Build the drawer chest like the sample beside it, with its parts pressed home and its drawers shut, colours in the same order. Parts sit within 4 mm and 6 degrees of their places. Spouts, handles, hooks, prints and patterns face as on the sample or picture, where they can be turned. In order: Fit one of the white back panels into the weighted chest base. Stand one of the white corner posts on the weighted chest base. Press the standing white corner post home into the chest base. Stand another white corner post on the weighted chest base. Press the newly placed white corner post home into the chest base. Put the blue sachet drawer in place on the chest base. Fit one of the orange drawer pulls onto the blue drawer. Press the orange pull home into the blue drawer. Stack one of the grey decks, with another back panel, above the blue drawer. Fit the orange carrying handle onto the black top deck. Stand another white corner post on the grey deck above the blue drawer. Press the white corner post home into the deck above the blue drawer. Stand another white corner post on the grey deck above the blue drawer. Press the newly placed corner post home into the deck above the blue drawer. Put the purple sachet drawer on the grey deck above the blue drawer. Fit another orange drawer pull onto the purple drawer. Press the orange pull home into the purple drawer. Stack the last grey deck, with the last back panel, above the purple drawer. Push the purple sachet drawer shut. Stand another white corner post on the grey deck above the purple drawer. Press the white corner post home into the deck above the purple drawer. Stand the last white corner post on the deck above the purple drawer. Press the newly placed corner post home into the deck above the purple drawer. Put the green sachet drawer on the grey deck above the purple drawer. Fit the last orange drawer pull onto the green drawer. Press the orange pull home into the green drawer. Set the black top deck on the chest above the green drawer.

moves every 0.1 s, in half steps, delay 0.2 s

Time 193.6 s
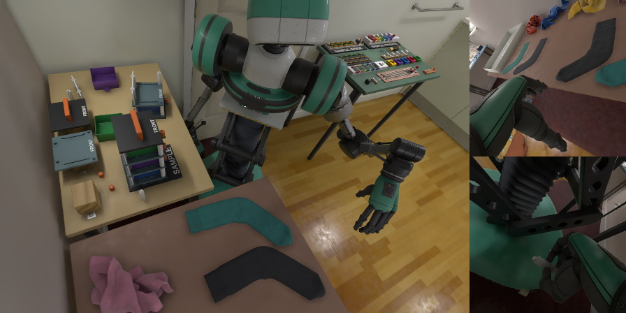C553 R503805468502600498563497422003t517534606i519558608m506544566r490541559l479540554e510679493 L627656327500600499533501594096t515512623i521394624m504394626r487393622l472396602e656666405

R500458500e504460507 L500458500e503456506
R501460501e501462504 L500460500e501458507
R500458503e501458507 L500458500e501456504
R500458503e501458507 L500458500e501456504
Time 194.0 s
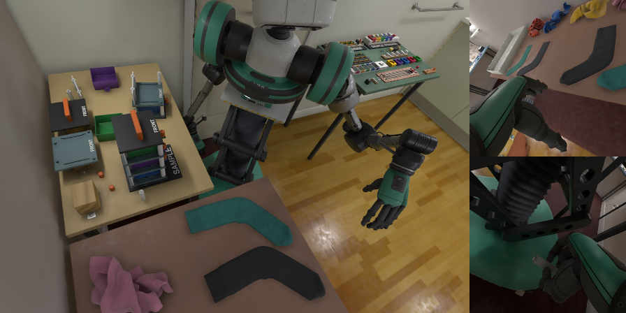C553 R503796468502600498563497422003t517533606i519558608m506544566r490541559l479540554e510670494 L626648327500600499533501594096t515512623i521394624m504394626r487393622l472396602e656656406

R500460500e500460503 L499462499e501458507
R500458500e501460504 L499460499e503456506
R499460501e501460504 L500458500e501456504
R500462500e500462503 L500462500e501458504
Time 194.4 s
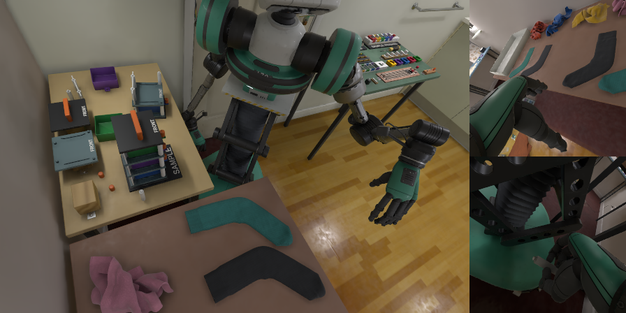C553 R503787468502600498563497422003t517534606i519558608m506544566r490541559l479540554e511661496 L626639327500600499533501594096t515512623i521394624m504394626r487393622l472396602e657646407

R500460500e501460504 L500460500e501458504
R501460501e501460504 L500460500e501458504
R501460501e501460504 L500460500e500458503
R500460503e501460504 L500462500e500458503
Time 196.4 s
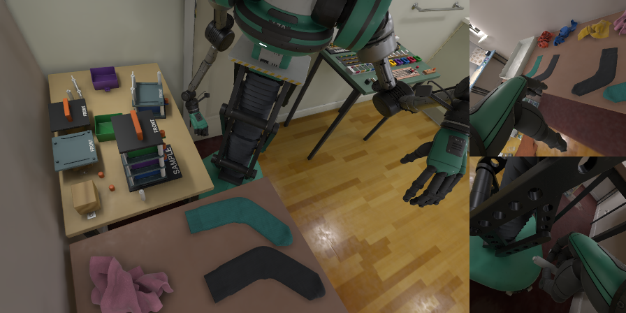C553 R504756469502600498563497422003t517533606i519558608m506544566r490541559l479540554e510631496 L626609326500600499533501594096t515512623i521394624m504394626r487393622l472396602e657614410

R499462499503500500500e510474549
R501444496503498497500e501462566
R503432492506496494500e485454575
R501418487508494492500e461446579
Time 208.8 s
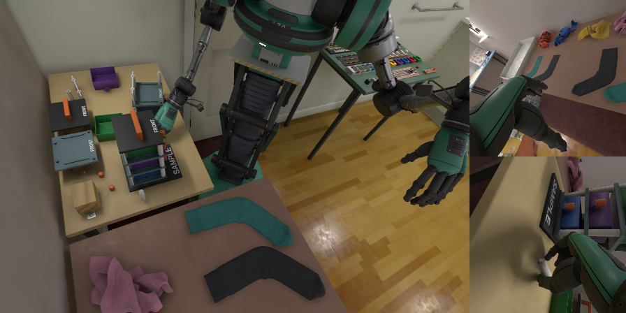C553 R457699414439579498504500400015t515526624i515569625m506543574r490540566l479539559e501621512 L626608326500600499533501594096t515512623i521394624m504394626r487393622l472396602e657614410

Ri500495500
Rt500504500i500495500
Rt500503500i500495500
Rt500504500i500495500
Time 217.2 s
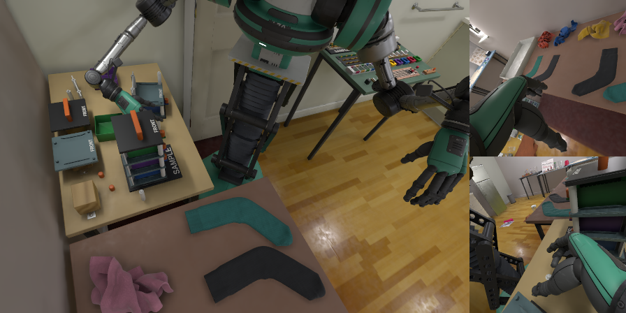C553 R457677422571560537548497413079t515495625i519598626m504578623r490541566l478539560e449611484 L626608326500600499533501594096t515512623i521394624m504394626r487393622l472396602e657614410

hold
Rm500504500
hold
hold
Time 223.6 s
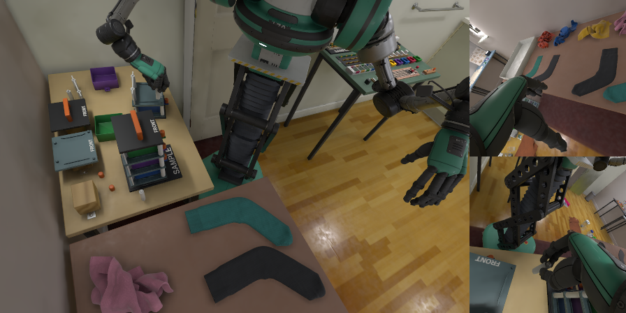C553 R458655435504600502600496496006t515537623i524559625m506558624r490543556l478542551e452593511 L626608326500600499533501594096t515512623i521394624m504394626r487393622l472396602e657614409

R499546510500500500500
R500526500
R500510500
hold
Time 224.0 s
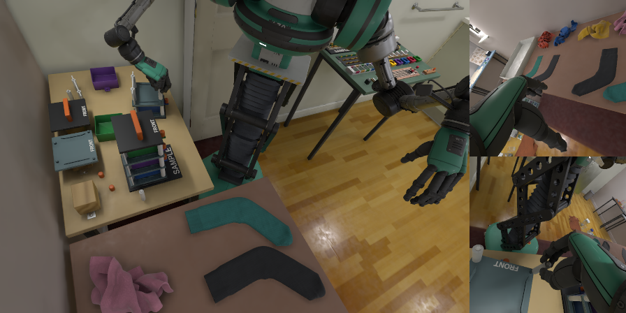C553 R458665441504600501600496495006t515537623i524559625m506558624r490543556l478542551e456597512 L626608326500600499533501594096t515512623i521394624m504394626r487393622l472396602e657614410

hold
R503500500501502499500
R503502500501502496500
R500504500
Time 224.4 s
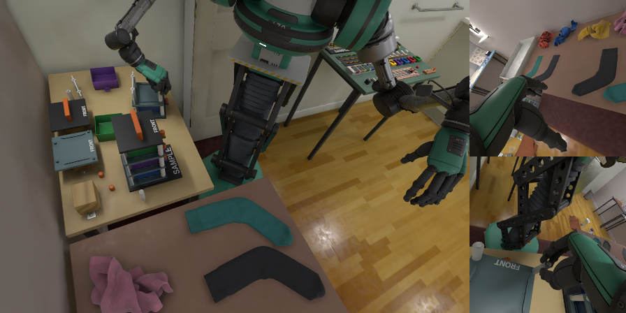C553 R458666441504600501600496495006t515537623i524559625m506558624r490543556l478542551e456597512 L626608326500600499533501594096t515512623i521394624m504394626r487393622l472396602e657614409

R500506500
R501508501
R501510501
R500512500
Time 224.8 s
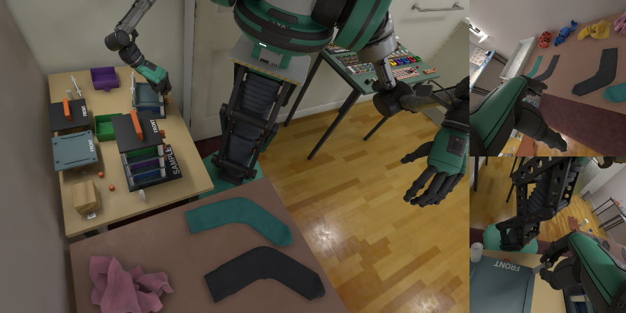C553 R458667441506600501600494494006t515537623i524559625m506558624r490543556l478542551e456597512 L626608326500600499533501594096t515512623i521394624m504394626r487393622l472396602e657614409

R500514500
hold
hold
hold
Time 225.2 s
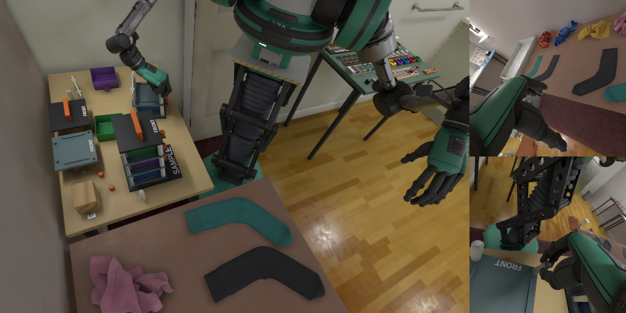C553 R458669441506600501600494494006t515537623i524558625m506558624r490543556l478542551e456598511 L626608326500600499533501594096t515512623i521394624m504394626r487393622l472396602e657614409

R499500501t500508497i499495498m500496499
R499498501t500503499i500498499m500499499
Rt500499500i500501500m500501500
Rt500499500i500502500m500501500
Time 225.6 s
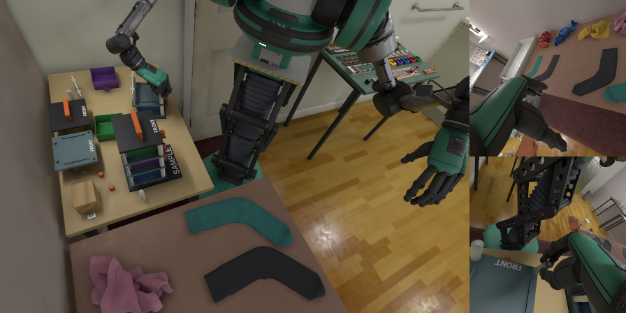C553 R458669441506600501600494494007t515537623i524558625m506558624r490543556l478542551e456598512 L626608326500600499533501594096t515512623i521394624m504394626r487393622l472396602e657614410

Rt500498500i500502500m500502500
Rt500498500i500502500m500502500
R500498500t500494500i500506500m500506500r500499501l500499501
R500494500t500488501i500511501m500512501r500499502
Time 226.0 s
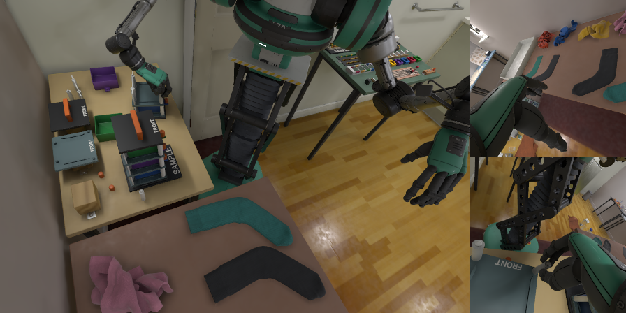C553 R458669441506600501600494494011t515535623i524561625m506560624r490543556l478542551e456598512 L626608326500600499533501594096t515512623i521394624m504394626r487393622l472396602e657614409

R500480500t500485501i500513501m500513501r500498506l500499504
R499468499i500509500r500499504
R489466494500498503500m500505500r500499507l501499506
R477472489499498504500r500499505l501500503
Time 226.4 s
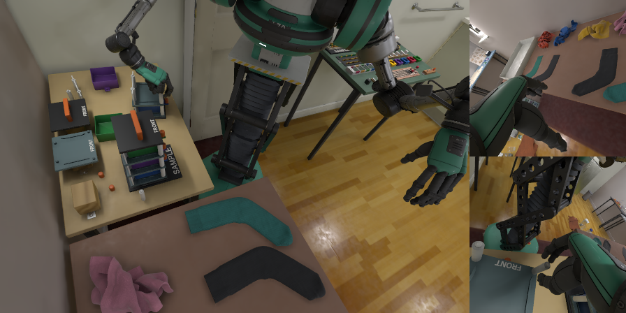C553 R458666441506600501600494494037t515521624i524573626m506573625r490541560l478540553e456597512 L626608326500600499533501594096t515512623i521394624m504394626r487393622l472396602e657614409

R470482487500500506500r500499503l500500503
R470492493500502506500r500500502l500500502
R483498497499502504500r500500501
hold
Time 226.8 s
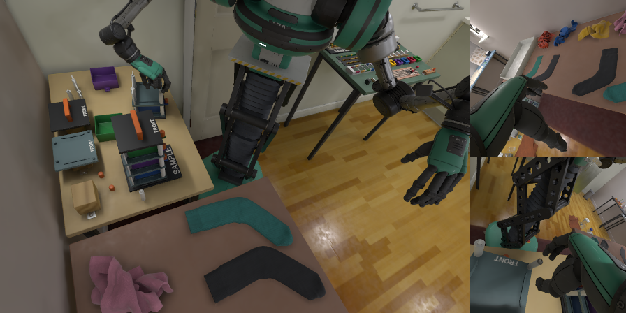C553 R453661439503600501600497495043t515518624i524576625m506576625r490540565l478540558e454596511 L626608326500600499533501594096t515512623i521394624m504394626r487393622l472396602e657614409

Rl501499501
hold
hold
R500504500
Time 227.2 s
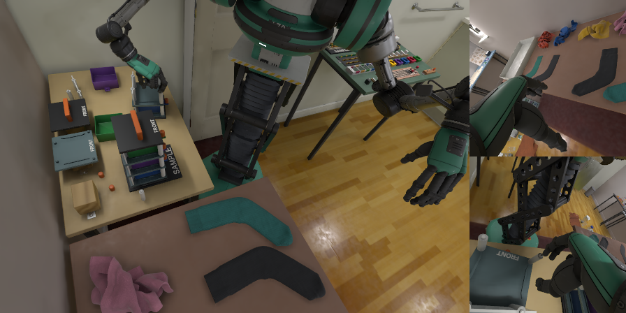C553 R452661439501600500600499494043t515518624i524576625m506576625r490540566l479539560e454596511 L626608326500600499533501594096t515512623i521394624m504394626r487393622l472396602e657614409

R499508501501498501500
R499510501
R501512501
R501514501
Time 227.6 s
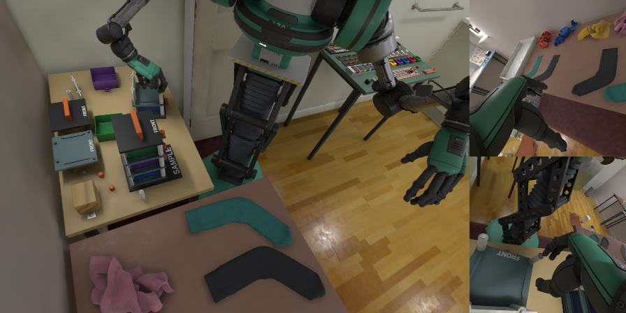C553 R451662439501600501600499495043t515518624i524576625m506576625r490540566l479539560e454596511 L626608326500600499533501594096t515512623i521394624m504394626r487393622l472396602e657614409

R499518501i500501500
R497522503i500502501
R496526504
R496528504i500504502
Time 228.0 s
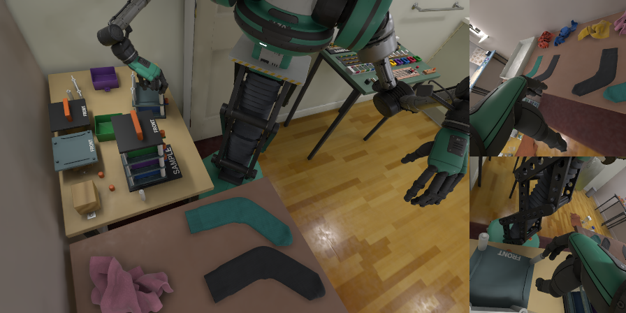C553 R452664439502600501600498495042t515518624i524574624m506576625r490540566l479539560e454597510 L627608326499600499533501594096t515512623i521394624m504394626r487393622l472396602e657614410

Ri500505502
R493528504i500506503 L494498500501500499500
Ri500507503
Ri501508503
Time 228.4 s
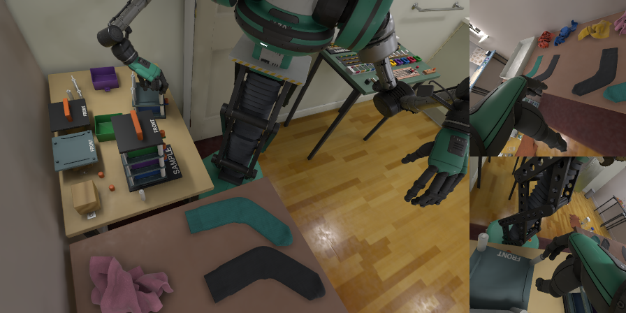C553 R452664439503600501600497495042t515518624i523572624m506576625r490540566l479539560e453597510 L627609326499600499533501594096t515512623i521394624m504394626r487393622l472396602e657613409

Ri501509503
R494528503t500503500i501502502m500497500
R496520501t500505500i500501501m500498500
R496512501t501517497i500494499m500492498r500500498l500501498
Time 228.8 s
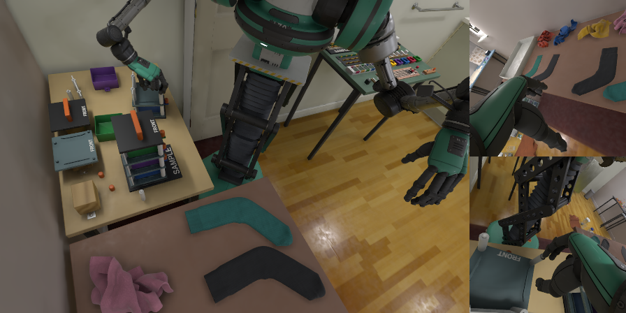C553 R452664439504600501600496495042t515518624i523573625m506576625r490540566l479539560e453597510 L627609327500600500533500594096t515512623i521394624m504394626r487393622l472396602e657613409

R497506500t503529491i499486497m500487496r500500497l500500497
R497498500t503528491i499484497m500486496r500500497l501500497
R494480500499502504500t499487503i500501501m500504502r500500502l500500502e503490508
R493460499499506501500r500500502l500500502e503488511
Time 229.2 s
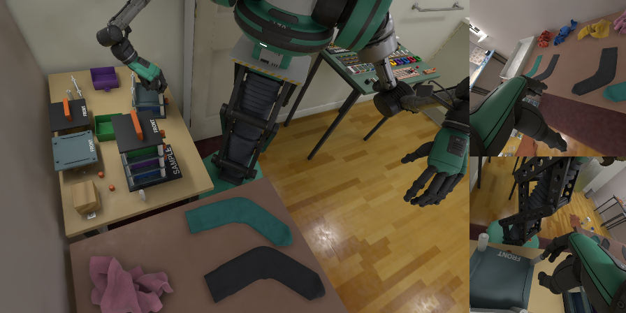C553 R452664439502600501600498495009t517541619i523565623m506565622r490540564l479539558e454597510 L626608326500600500533500594096t515512623i521394624m504394626r487393622l472396602e657613409

R483456500499518501500i501510502r500500502
R470462501500532500500
R462470501500538497500
R460478500500538497500
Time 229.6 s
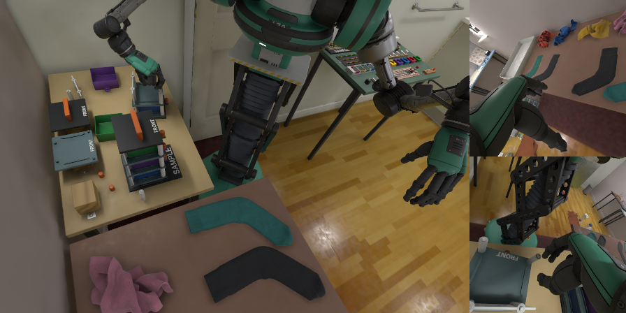C553 R449656439501600500599499486033t515523624i524571625m506571625r490540566l479539559e456596513 L626608326500600500533500594096t515512623i521394624m504394626r487393622l472396602e657613409

R460484500499538499500
R460484500500538500500
R460486503500536500500
R460488503499536499500
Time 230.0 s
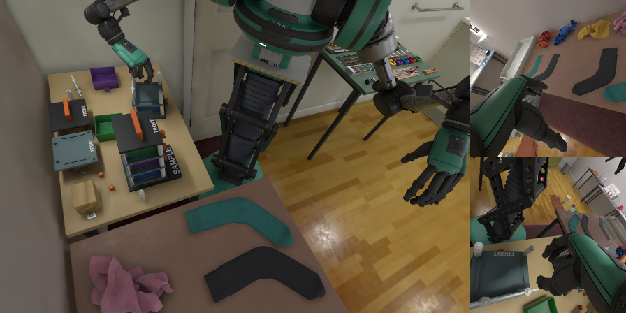C553 R440652439503600499591497458035t515522624i524571625m506572625r490540566l479539559e460598515 L626608326500600500533500594096t515512623i521394624m504394626r487393622l472396602e657613409

R459490504499538499500e511502508
R456492507499538499500
R456494510499538499500
R456496510499538499500
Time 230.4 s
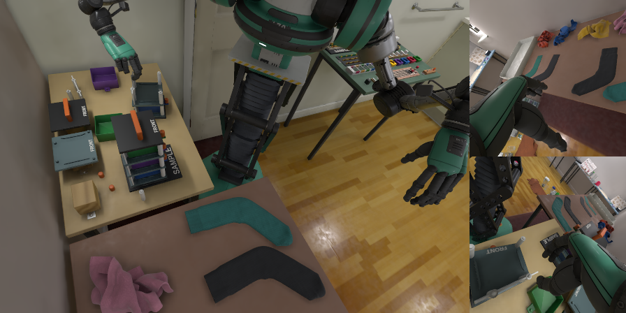C553 R432649440504600498576496435035t515522624i524571625m506572625r490540566l479539559e462599517 L626608326500600500533500594096t515512623i521394624m504394626r487393622l472396602e657613409

R456498513500536500500
R453500516500536500500
R452504520497538500500
R451508521497538500500
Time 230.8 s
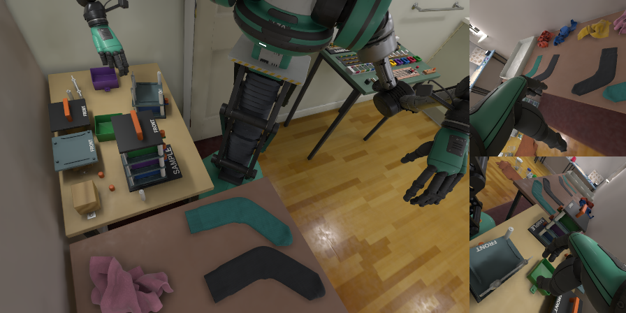C553 R422649443504600497555495416035t515522624i524571625m506572625r490540566l479539559e465601517 L626608326500600500533500594096t515512623i521394624m504394626r487393622l472396602e657613409

R449514526500538500500
R452516528500536500500e511502506
R459518530499536501500
R465520533499538501500
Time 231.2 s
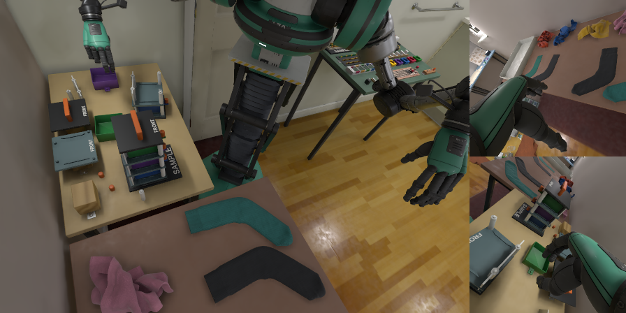C553 R411651448504600495529494404035t515522624i524571625m506572625r490540566l479539559e468603518 L626608326500600500533500594096t515512623i521394624m504394626r487393622l472396602e657613409

R470520533499538501500
R476520533499538501500
R480520534499538501500
R484522535499538501500
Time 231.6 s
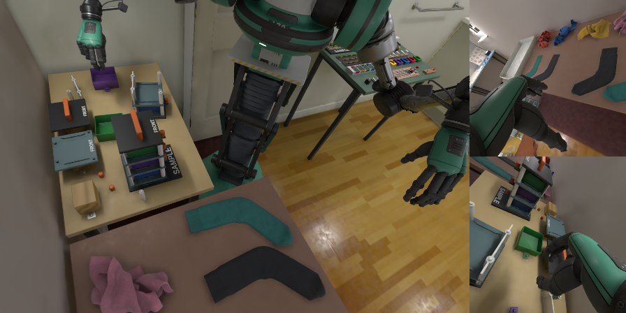C553 R404655455502600493501493400035t515522624i524571625m506572625r490540566l479539559e474605520 L626608326500600500533500594096t515512623i521394624m504394626r487393622l472396602e657613409

R487522535499536501500
R490522535499536501500
R493522535499538501500
R496522535499538501500
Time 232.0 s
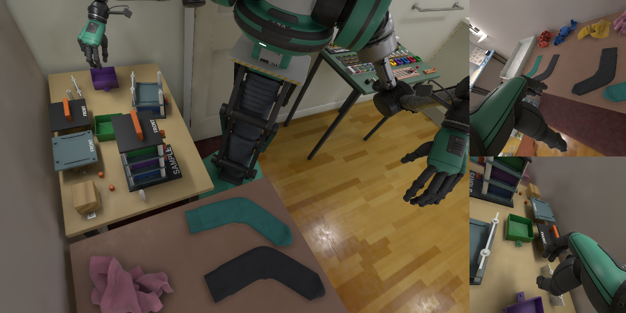C553 R401660462499600492474492404035t515522624i524571625m506572625r490540566l479539559e482608521 L626608326500600500533500594096t515512623i521394624m504394626r487393622l472396602e657613409

R497522537499538501500e541506507
R499524538499538501500e541504507
R500524537499536501500
R501524535499536501500
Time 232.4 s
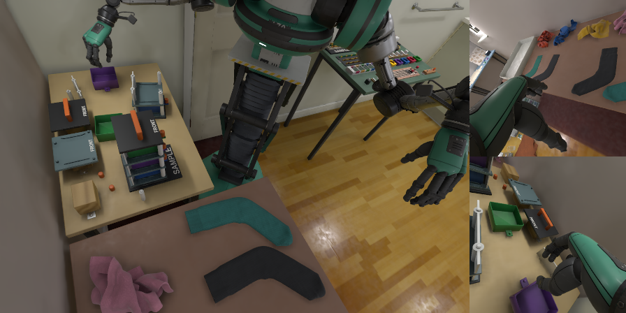C553 R400665470496600492448491415035t515522624i524571625m506572625r490540566l479539559e491610522 L626608326500600500533500594096t515512623i521394624m504394626r487393622l472396602e657613409

R501524535499538501500
R503526537500538503500
R503528537500538503500
R503532537499536501500
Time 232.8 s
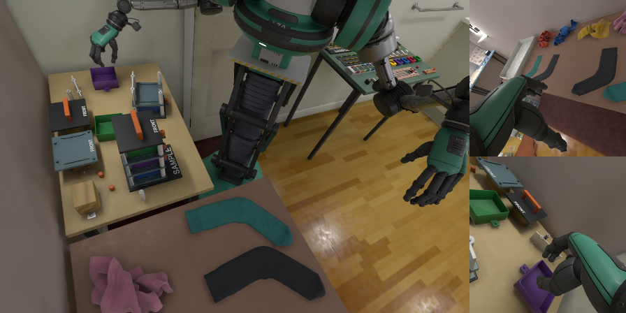C553 R400670478493599492426490433035t515522624i524571625m506572625r490540566l479539559e500612521 L626608326500600500533500594096t515512623i521394624m504394626r487393622l472396602e657613409

R501540535499536501500
R501546533500532503500
R500548520501520501500
R500542508
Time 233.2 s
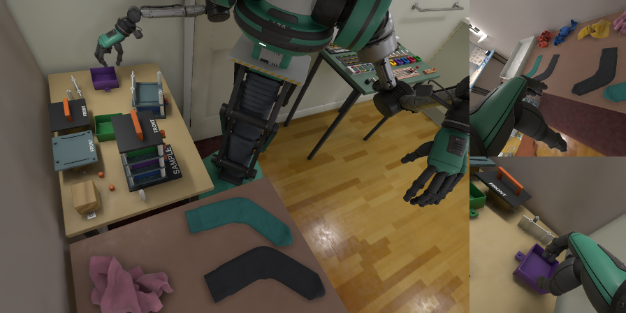C553 R401678486490599494411488456035t515522624i524571625m506572625r490540566l479539559e507617517 L626608326500600500533500594096t515512623i521394624m504394626r487393622l472396602e657613409

R500526500500502500500
hold
hold
hold
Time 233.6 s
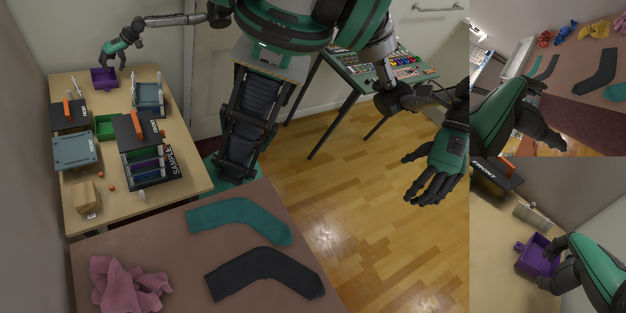C553 R401686488489599495409488461035t515522624i524571625m506572625r490540566l479539559e507619514 L626608326500600500533500594096t515512623i521394624m504394626r487393622l472396602e657613409

R501508501t500506500i500495500m500495500
R501520501503500500500
R500528500t500505500i500495500m500495500
R500530500t500505500i500495500m500495500
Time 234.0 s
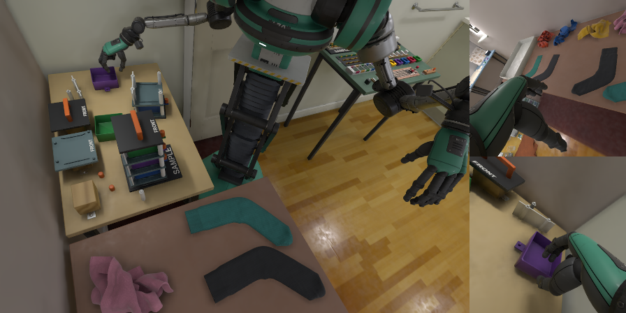C553 R401687488489599495409488461029t515525624i524569625m506569625r490540566l479539559e507620514 L626608326500600500533500594096t515512623i521394624m504394626r487393622l472396602e657613409

R500528500t500504500i500495500m500495500
R500522500t500504500i500495500m500495500
R500514500t500504500i500495500m500495500
R500506500t500504500i500495500m500495500
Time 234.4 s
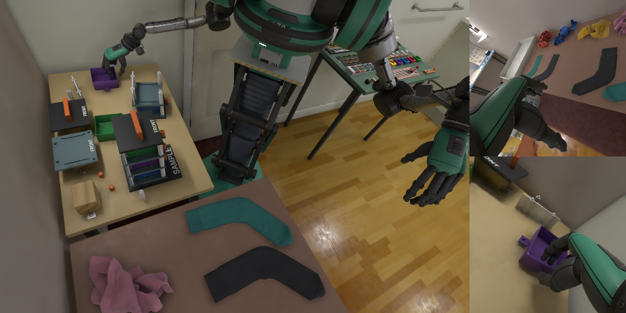C553 R401693488489599496409488461017t515530624i524563625m506563625r490540566l479539559e505621513 L626608326500600500533500594096t515512623i521394624m504394626r487393622l472396602e657613409

R500502500t500505500i500495500m500495500
Rt500505500i500495500m500495500
Rt500505500i500495500m500495500
Rt500505500i500494500m500495500
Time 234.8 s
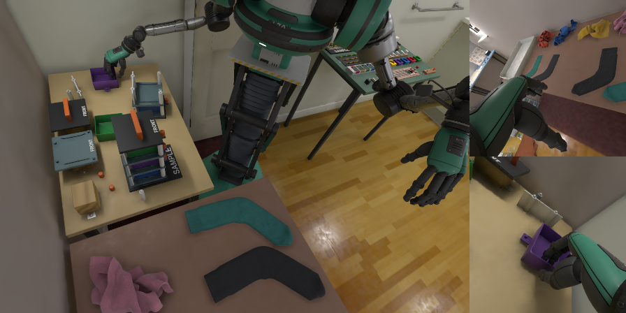C553 R401695488489599496409488461006t515536625i524557626m506556625r490540566l479539559e505621513 L626608326500600500533500594096t515512623i521394624m504394626r487393622l472396602e657613409

Rt500502500i500497500m500498500
Rt500507497i499497498m500498498
Rt501514495i498495497m500495497r500500497l500500498
Rt502518492i498493496m500493495l501500497
